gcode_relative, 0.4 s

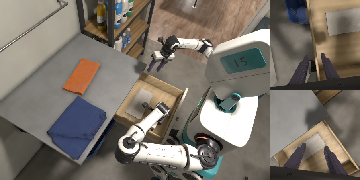R 478 -200 282, 19 7 -98, -62 -77 -18, 60. L 317 110 153, 11 1 -99, 9 -100 0, 40. Base. Camera 262 584 1201, 21 -52 -83, -84 -53 12

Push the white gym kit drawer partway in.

T1 G91 G1 X-0.1 Y0.3 Z0.2
T2 G91 G1 X-0.1 Y0.2 Z-6.0 A-0.1 B-0.1 C-0.2 S40.4
